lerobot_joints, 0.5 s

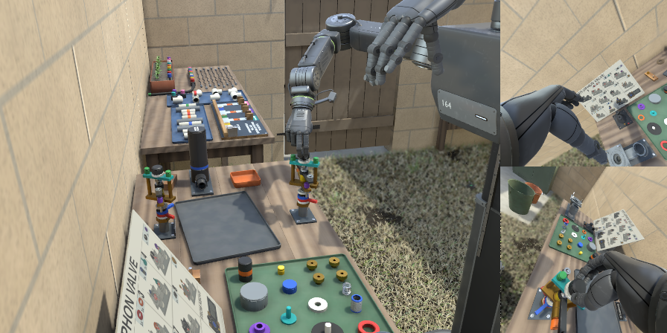R joints 107 69 -123 120 96 -37 -15, 443 -211 1052, -2 -1 -100, 52 85 -2, 20, tips 13 22 105, 21 55 105, 6 54 105, -8 34 48, -18 34 44. L joints 152 53 -130 85 108 -72 24, 542 340 1389, 0 0 -100, -100 0 0, 81, tips 13 10 103, 18 -89 104, 3 -90 105, -11 -90 102, -24 -88 86. Torso joints 839. Base. Camera 904 849 1522, -26 -88 -40, -96 29 -3
{"right_j1.pos": 106.7, "right_j2.pos": 69.1, "right_j3.pos": -122.7, "right_j4.pos": 119.5, "right_j5.pos": 96.2, "right_j6.pos": -37.1, "right_j7.pos": -14.9, "right_grip.pos": 25, "right_thumb_x.pos": 12.7, "right_thumb_y.pos": 21.9, "right_thumb_z.pos": 104.5, "right_index_x.pos": 20.9, "right_index_y.pos": 54.8, "right_index_z.pos": 105.2, "right_middle_x.pos": 5.7, "right_middle_y.pos": 54.3, "right_middle_z.pos": 105.1, "right_ring_x.pos": -8.0, "right_ring_y.pos": 34.1, "right_ring_z.pos": 47.9, "right_little_x.pos": -17.9, "right_little_y.pos": 34.1, "right_little_z.pos": 43.5, "left_j1.pos": 152.3, "left_j2.pos": 52.7, "left_j3.pos": -130.5, "left_j4.pos": 84.9, "left_j5.pos": 107.6, "left_j6.pos": -72.4, "left_j7.pos": 24.0, "left_grip.pos": 100, "left_thumb_x.pos": 12.6, "left_thumb_y.pos": 10.3, "left_thumb_z.pos": 103.3, "left_index_x.pos": 17.7, "left_index_y.pos": -89.0, "left_index_z.pos": 104.3, "left_middle_x.pos": 3.3, "left_middle_y.pos": -89.5, "left_middle_z.pos": 105.3, "left_ring_x.pos": -10.5, "left_ring_y.pos": -90.1, "left_ring_z.pos": 102.1, "left_little_x.pos": -23.6, "left_little_y.pos": -87.9, "left_little_z.pos": 85.7, "t1.pos": 838.6, "forward.pos": 0.0, "left.pos": 0.0, "turn_left.pos": 0.0}

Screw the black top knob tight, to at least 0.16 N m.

{"right_j1.pos": 93.1, "right_j2.pos": 63.0, "right_j3.pos": -108.7, "right_j4.pos": 134.7, "right_j5.pos": 42.0, "right_j6.pos": -74.6, "right_j7.pos": 89.8, "right_grip.pos": 7, "right_thumb_x.pos": 16.3, "right_thumb_y.pos": 40.8, "right_thumb_z.pos": 99.3, "right_index_x.pos": 19.2, "right_index_y.pos": 45.7, "right_index_z.pos": 102.6, "right_middle_x.pos": 5.2, "right_middle_y.pos": 46.6, "right_middle_z.pos": 102.3, "right_ring_x.pos": -8.1, "right_ring_y.pos": 34.2, "right_ring_z.pos": 47.6, "right_little_x.pos": -17.6, "right_little_y.pos": 34.2, "right_little_z.pos": 43.5, "left_j1.pos": 152.4, "left_j2.pos": 52.3, "left_j3.pos": -130.8, "left_j4.pos": 84.5, "left_j5.pos": 108.0, "left_j6.pos": -72.3, "left_j7.pos": 23.8, "left_grip.pos": 100, "left_thumb_x.pos": 12.6, "left_thumb_y.pos": 10.3, "left_thumb_z.pos": 103.3, "left_index_x.pos": 17.7, "left_index_y.pos": -89.0, "left_index_z.pos": 104.3, "left_middle_x.pos": 3.3, "left_middle_y.pos": -89.5, "left_middle_z.pos": 105.3, "left_ring_x.pos": -10.5, "left_ring_y.pos": -90.1, "left_ring_z.pos": 102.1, "left_little_x.pos": -23.6, "left_little_y.pos": -87.9, "left_little_z.pos": 85.7, "t1.pos": 837.2, "forward.pos": 0.0, "left.pos": -0.1, "turn_left.pos": 0.0}
